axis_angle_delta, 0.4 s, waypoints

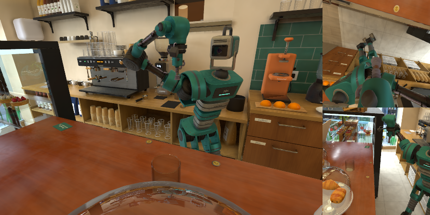R 198 -318 219, 0 0 -100, -31 -95 0, 40. Camera 783 -589 345, -88 31 -35, 33 94 -2

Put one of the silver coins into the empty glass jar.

position: 4.2 -10.5 -11.4; rotation: -0.02 0.00 -1.00 19.9
